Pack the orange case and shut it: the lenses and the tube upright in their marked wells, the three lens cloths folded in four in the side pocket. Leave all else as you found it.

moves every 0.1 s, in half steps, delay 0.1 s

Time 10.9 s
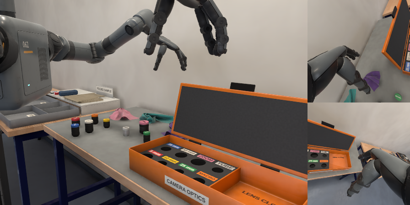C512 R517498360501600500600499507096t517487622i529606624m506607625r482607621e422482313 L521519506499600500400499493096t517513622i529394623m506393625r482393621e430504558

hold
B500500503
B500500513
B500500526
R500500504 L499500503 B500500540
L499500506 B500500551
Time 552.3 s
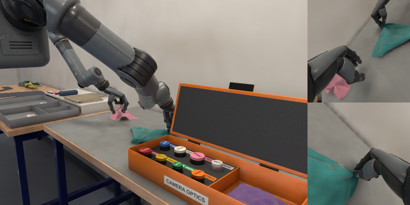C512 R525590521502600502564497577000t517539624i524550625m506546624r486542556e492513417 L458578557505600502406505467031t517476623i526428625m506429624r487460566e372467563

R502500499500496500500 L541512479498478501500t500501501i500501500m500500501r500500501e547514489
L549512476499474503500t500497500i500503500m500501500e546528487
R500500500502496499500 L550514475499472503500t500501500i500501500m500499500e549530483
R500500500500494500500 L551516472499470503500t500501500e559526477
R500500500500494500500 L550518475499470503500
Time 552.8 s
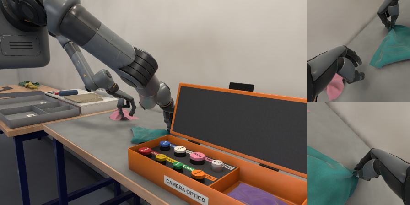C512 R525590521502600503560497580000t516539624i524550625m506546624r486542556e493512417 L471582551502600501417502444029t517476623i526430625m506430624r487460567e388472558

R500500500500496500500 L546522475498472504500
R500500500500496500500 L539522480498474504500
R500498500500496500500 L530520483499478503500
L523514488500484500500
R498498501500498500500 L515510490500490500500
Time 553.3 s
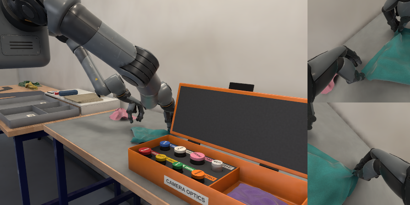C512 R525590521502600503558497582000t516539624i524550625m506546624r486542556e493512417 L481588546499600499431499427030t517476623i526430625m506430624r487460567e400479551

L507506496
R500500500 L502500499500498500500
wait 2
L500500500
hold
L500502500
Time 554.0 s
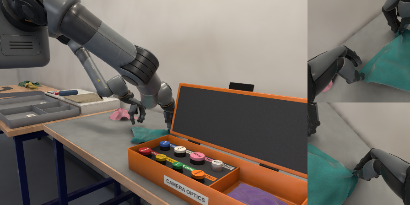C512 R525590521502600503557497582000t516539624i524550625m506546624r486542556e493512417 L482588545499600499433499426030t517476623i526430625m506430624r487460567e401480550

L501504502
L502508503500498500500
L505510504498496501500
L505514504498496501500
L504520507500496500500e508512490
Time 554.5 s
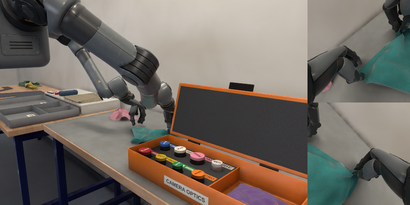C512 R525590521502600503557497582000t516539624i524550625m506546624r486542556e493512417 L482590546499600499435498424030t517476623i526430625m506430624r487460567e402482549

L502522503
L501518502
L498514501
L498510501
L499506498
